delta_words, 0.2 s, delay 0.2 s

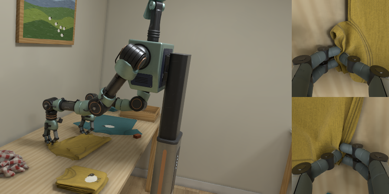R -325 631 1717, -8 99 -15, -96 -3 28, 0, tips 0 -6 142, 12 7 144, -12 8 144. L -474 631 1497, 3 100 6, 87 1 -50, 0, tips 0 6 142, 12 -8 144, -12 -9 144. Base. Camera 646, 2 19 98, 99 -12 0

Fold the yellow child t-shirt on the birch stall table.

R right 4 down 2 near 1 tipnear 1 open 1t500516491i500486494m500485495 L right 5 up 2 near 2 tipaway 1t500483491i500515493m500516494
